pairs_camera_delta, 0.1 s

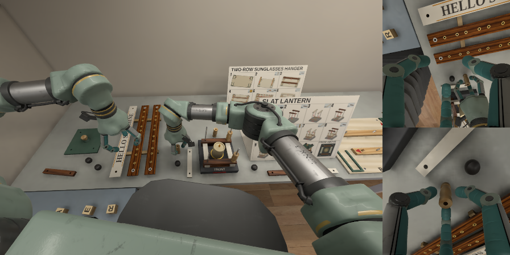R -66 93 670, 0 64 77, -95 24 -20, 36, tips 0 -26 147, 22 13 147, -22 13 147. L -241 50 515, 0 64 77, -36 -72 59, 61, tips 0 38 147, 33 -19 147, -33 -19 146. Base. Head 8 50. Camera 1429, 0 -63 -77

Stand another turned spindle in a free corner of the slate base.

R: position x=-1 y=+1 z=+0 grip=-16 thumb thumb_x=+0 thumb_y=+12 thumb_z=+0 index index_x=-10 index_y=-6 index_z=+0 middle middle_x=+10 middle_y=-6 middle_z=+0 | L: position x=+0 y=+0 z=+0 grip=-1 thumb thumb_x=+0 thumb_y=+0 thumb_z=+0 index index_x=+0 index_y=+0 index_z=+0 middle middle_x=+0 middle_y=-1 middle_z=+0 | base forward=+0 left=+0 turn_left=+0.0
